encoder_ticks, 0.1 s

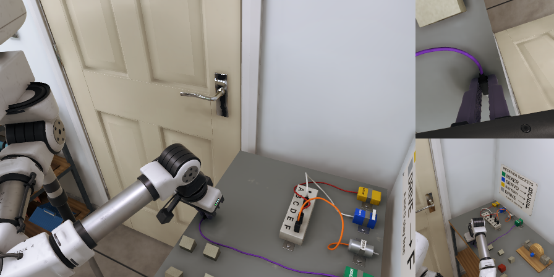R joints 90 82 -83 125 -87 83 162, 629 -132 15, 20 25 -95, -79 61 0, 11. Torso joints 579. Base. Camera 623 -641 608, 4 81 -59, 99 -9 -6
3078,2976,1104,3473,1058,2990,3891,11,579,0,0,2048

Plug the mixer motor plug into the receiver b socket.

3072,2982,1103,3474,1049,2990,3890,0,579,0,0,2048
